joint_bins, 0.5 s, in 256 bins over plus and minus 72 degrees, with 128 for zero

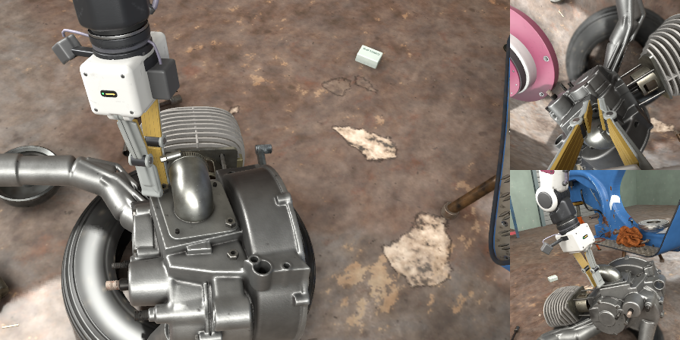R joints 20 111 48 -25 36 109, 423 -222 321, -28 -16 -95, 92 -32 -22, 13. Camera 24 -275 871, 60 -11 -79, -4 -99 10

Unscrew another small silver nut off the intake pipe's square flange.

129 123 142 114 114 94 50
